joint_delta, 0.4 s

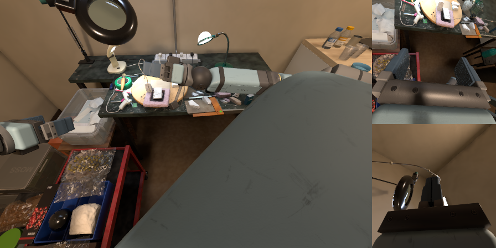R joints 1 66 -15 134 -135 -9 -128, 472 -268 1169, 64 72 26, -72 44 53, 0. L joints 45 27 -49 115 -125 60 12, 567 16 1087, 40 -75 -53, -83 -54 14, 94. Torso joints 343. Camera 118 -55 1406, 42 -45 -79, -74 -68 0

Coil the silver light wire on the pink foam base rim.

R526539459507568499595501 L500500500500501500500500
